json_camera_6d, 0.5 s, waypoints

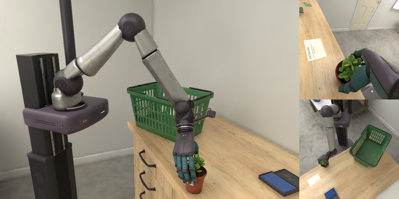R 160 250 746, 30 94 14, -40 26 -88, 85, tips 15 -2 124, 21 96 126, 4 99 125, -12 99 121, -27 91 108. Camera 527, 0 -96 -28
{"arm": {"position": [0.160, 0.250, 0.746], "rotation": [0.867, -0.204, -0.455, -0.401, 0.259, -0.879], "gripper": 0.085, "thumb": [0.015, -0.002, 0.124], "index": [0.021, 0.096, 0.126], "middle": [0.004, 0.099, 0.125], "ring": [-0.012, 0.099, 0.121], "little": [-0.027, 0.091, 0.108]}}

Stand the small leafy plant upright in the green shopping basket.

{"arm": {"position": [0.163, 0.260, 0.748], "rotation": [0.866, -0.205, -0.456, -0.401, 0.258, -0.879], "gripper": 0.070, "thumb": [0.015, 0.003, 0.124], "index": [0.021, 0.087, 0.125], "middle": [0.004, 0.089, 0.125], "ring": [-0.012, 0.089, 0.121], "little": [-0.028, 0.083, 0.109]}}
